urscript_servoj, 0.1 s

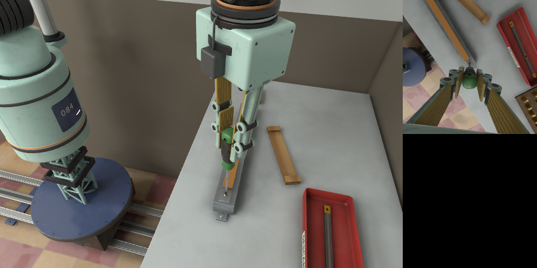R joints 19 34 98 0 48 110, 768 -259 221, 0 0 -100, 77 -64 0, 32. Torso joints 147. Camera 815 -641 600, -20 70 -68, 96 27 -1
servoj([0.3362, 0.5934, 1.7046, -0.0027, 0.8437, 1.9249])
rq_move(209)
set_torso([0.147])

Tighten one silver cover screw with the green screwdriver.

servoj([0.3359, 0.5938, 1.7038, -0.0026, 0.8434, 1.5546])
rq_move(255)
